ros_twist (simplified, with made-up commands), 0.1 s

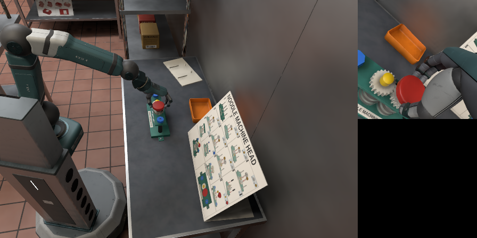R 218 -455 130, 0 -1 -100, 30 -95 1, 48, tips 15 15 124, 23 78 125, 6 78 125. Base. Camera -543 -612 883, 68 5 -73, 15 -99 7

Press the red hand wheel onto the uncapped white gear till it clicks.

twist: {linear: {x: 0.000, y: 0.000, z: 0.005}, angular: {x: 0.00, y: 0.00, z: 0.00}}
gripper: {position: 0.033}
thumb: {thumb_x: -0.023, thumb_y: -0.177, thumb_z: 0.076}
index: {index_x: 0.006, index_y: 0.090, index_z: 0.021}
middle: {middle_x: -0.003, middle_y: 0.080, middle_z: 0.031}
cmd_vel: {linear: {x: 0.000, y: 0.000}, angular: {z: 0.00}}
